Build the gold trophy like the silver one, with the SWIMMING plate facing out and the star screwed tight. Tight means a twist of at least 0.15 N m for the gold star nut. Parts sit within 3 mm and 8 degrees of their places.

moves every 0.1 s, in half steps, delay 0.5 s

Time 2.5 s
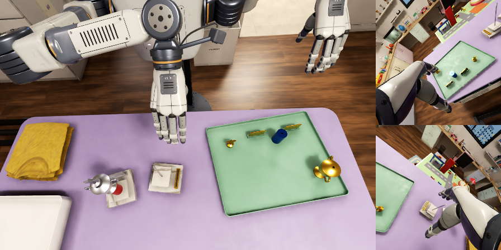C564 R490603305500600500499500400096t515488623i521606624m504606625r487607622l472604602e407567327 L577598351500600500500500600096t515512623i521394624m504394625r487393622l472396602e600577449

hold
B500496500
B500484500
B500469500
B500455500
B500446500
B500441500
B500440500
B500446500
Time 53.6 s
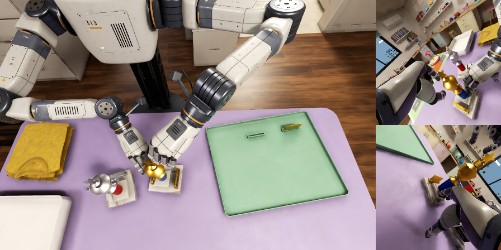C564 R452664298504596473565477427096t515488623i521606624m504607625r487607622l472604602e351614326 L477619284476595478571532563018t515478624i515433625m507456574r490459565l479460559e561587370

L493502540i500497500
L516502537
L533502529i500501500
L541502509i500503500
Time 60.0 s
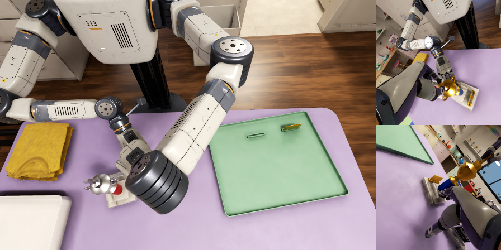C564 R452664298504596473565477427096t515488623i521606624m504607625r487607622l472604602e351614326 L468619281500600500573500432003t517466624i515439625m507456566r490459559l478459553e521584330

L502502499502516499500
Ri500499500 L502502499500516500500e487488499
L503502501499514498500t498491498i502510497
L503502501499512498500e491478501
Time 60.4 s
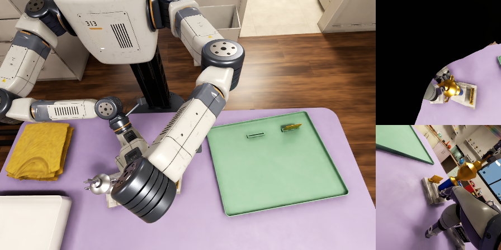C564 R452664298504596473565477427096t515488623i521607624m504607625r487607622l472604602e351614326 L468619281500600500558500419003t518466624i516439625m507455564r490458557l478458552e516584328

L503502498500512500500e488476500
Ri500501500 L503502498500512500500
Rm500495501 L504502500500518500500e481468500
L504502500502526499500t495494498i501508498e469456503
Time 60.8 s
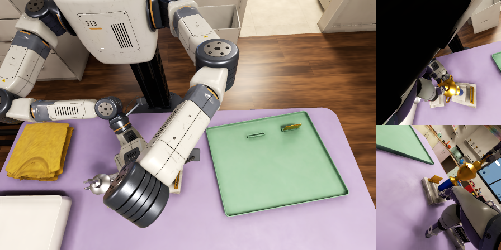C564 R452664298504596473565477427096t515488623i521605624m504606625r487607622l472604602e351614326 L468619281500600500548500412003t519466624i515439625m507455563r490457556l478458551e512583327

Ri500501500 L504502500501534497500t495495498i501507498e456442505
L504502500499538498500t495496499i501506499m499501501r500501501l501500501e451444505
L504502500500538500500t495497499i501505499m499501502r500501502e448448507
L506502498500536500500t494497499m500501503r500501503l501501502e445454507
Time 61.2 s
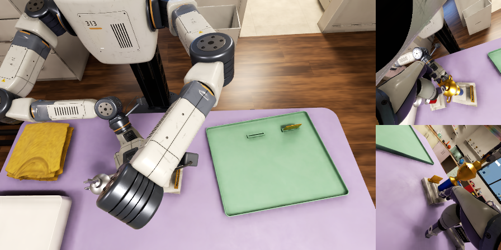C564 R452664298504596473565477427096t515488623i521605624m504606626r487607622l472604602e351614326 L468619281500600500541500409003t521465624i515439625m507455563r490457556l478458551e510579327

R502502499500500500500 L503502498500500500500i501504499m500500503l501501502e500500500
Lm500500503r500501502l500501502
Lm500500503r500501502l500501502
hold
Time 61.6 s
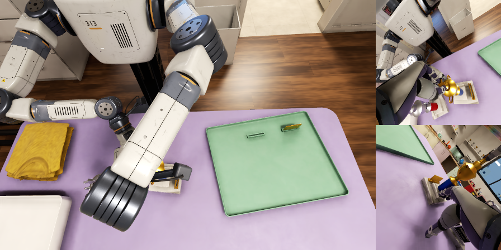C564 R452664298504596473565477428096t515488623i521606624m504607625r487607622l472604602e351614326 L468619281500600500520500402004t522466624i515439626m507455563r490457557l478458551e503570328

Rm501499500 L500502500
hold
Rm501499500 L502500499500490500500t494500500i501502499m500500501r500500501l501500501
L502498499500474500500t494509501i500494500m500500502r500500502l501500502e525508503
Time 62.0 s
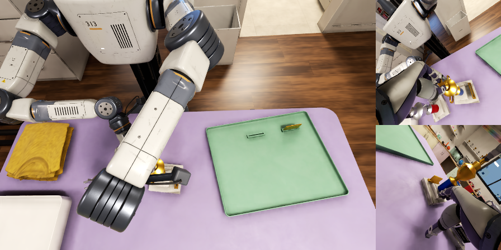C564 R452664298505596472565475428096t515488623i521606624m504603626r487607622l472604602e351615326 L468619281499600500518500402003t521465624i515438626m506456567r490458559l479460554e500567328

R498492501 L502486499500464500500t494517501i500485500m500500505r500499503l500500504
R498474504m501500500 L500472500500466500500t495519500i500483500m500500505r500500503e532506506
R485456517 L501456502500468500500t497515500m500501503
R466450536m499502500 L504446502500466500500t499507500m500500502
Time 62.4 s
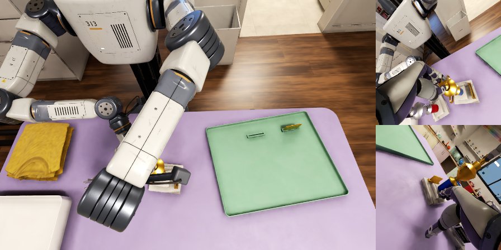C564 R452664298505596472565476428096t515488623i521606624m504604626r487607622l472604602e351615326 L468619281500600500518500402003t521465624i515438626m507456568r490459561l478460555e500567328

R447452555 L527446504498460501500t500502500r500501501
R438450566 L561458511500454500500
R439454568 L592468515501450502500r500501501
R444458562 L611472517501448502500r500500501
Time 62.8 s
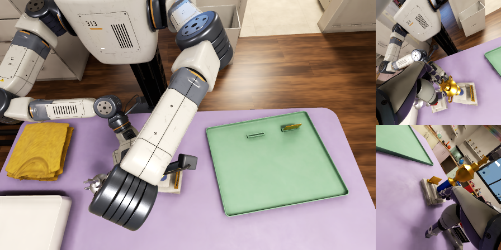C564 R452662298504596473565477428096t515488623i521606624m505604626r487607622l472604602e350613326 L468616280500600500537500407023t516480625i515426626m507456573r490458564l478461558e505568329

R454468551 L608476516498452501500
R464474537 L592480515500458500500
R477484524 L569484511500466500500
L552488507500476500500
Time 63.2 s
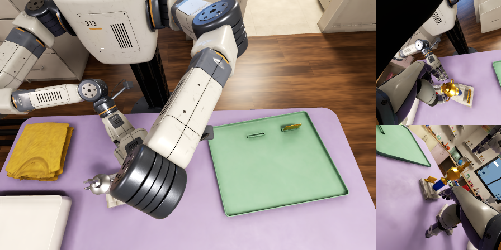C564 R443653307505596473565476428096t515488623i521606624m504606626r487607622l472604602e342608328 L473607281500600499559499419033t515486625i515420625m507456575r490459565l478460559e514565333

L534492505500484500500
R500500500
L504500500
hold
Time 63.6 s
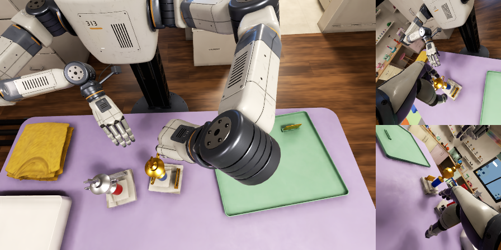C564 R434645318505596473565476428096t515488623i521606624m504606626r487607622l472604602e334604331 L494601285500600500584500445033t515486625i515420625m507456575r490460566l478460559e532565343

hold
hold
hold
hold
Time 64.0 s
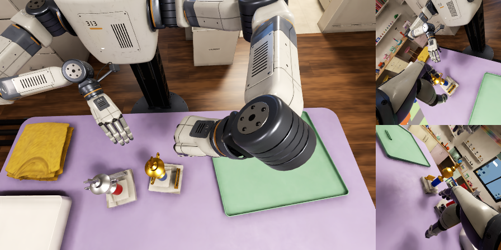C564 R433645319504596473565477428096t515488623i521606624m504606626r487607622l472604602e333603332 L500600286500600500589500454033t515486625i515420625m507456575r490460566l478460559e538565348

hold
hold
hold
hold
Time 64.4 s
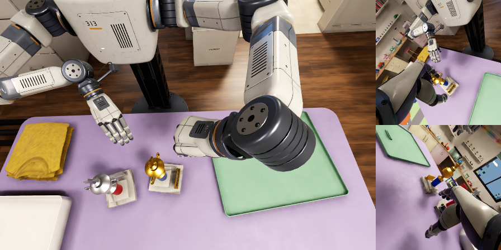C564 R433645319504596473565477428096t515488623i521606624m504606626r487607622l472604602e333603332 L500600285500600500588500453033t515486625i515420625m507456575r490460566l478460559e538565347

hold
hold
hold
hold
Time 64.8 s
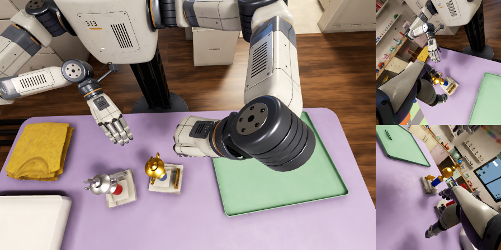C564 R433645319504596473565477428096t515488623i521606624m504606626r487607622l472604602e333603332 L500600285500600500588500453033t515486625i515420625m507456575r490460566l478460559e538565347

done
